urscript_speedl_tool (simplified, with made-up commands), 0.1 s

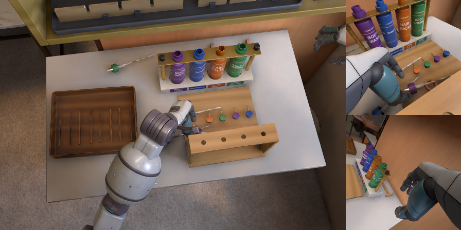R 483 926 540, -23 95 20, -73 -31 62, 47, tips 21 24 154, 30 92 155, 5 92 155. L 66 1124 360, 36 91 -18, -7 -17 -98, 24, tips 22 -27 153, 22 -89 154, 9 -54 93. Base. Camera 1195, 0 94 34, 100 0 0

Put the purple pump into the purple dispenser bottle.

right: speedl(in_tool([0.000, 0.000, 0.000, 0.00, 0.00, 0.00]), a=5)
right: rq_move(153)
right: set_thumb([0.000, 0.000, 0.000])
right: set_index([0.000, 0.000, 0.000])
right: set_middle([0.000, 0.000, 0.000])
left: speedl(in_tool([0.006, -0.002, 0.067, 0.00, 0.00, 0.00]), a=5)
left: rq_move(204)
left: set_thumb([0.000, 0.000, 0.000])
left: set_index([0.000, 0.000, 0.000])
left: set_middle([0.000, 0.000, 0.000])
set_base([0.000, 0.000, 0.00])
